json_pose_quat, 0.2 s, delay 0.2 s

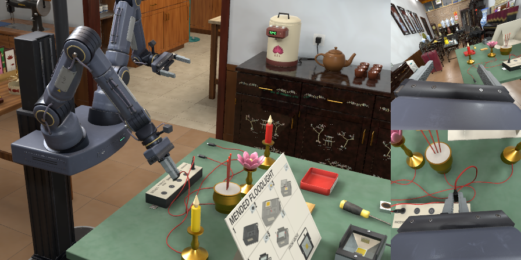R 518 -170 896, 63 -2 -78, -2 -100 1, 11. L 264 433 1075, 98 -17 -7, -19 -93 -33, 110. Base. Camera 1154 -1553 1722, -35 85 -40, 92 39 2
{"right": {"position": [0.518, -0.170, 0.896], "rotation": [0.006, 0.943, -0.009, 0.332], "gripper": 0.011}, "left": {"position": [0.264, 0.433, 1.075], "rotation": [0.056, -0.708, 0.185, -0.679], "gripper": 0.110}, "base": [0.000, 0.000, 0.000]}

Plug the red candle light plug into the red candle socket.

{"right": {"position": [0.487, -0.135, 0.889], "rotation": [0.002, 0.895, -0.002, 0.446], "gripper": 0.000}, "left": {"position": [0.264, 0.434, 1.075], "rotation": [0.057, -0.708, 0.185, -0.680]}}
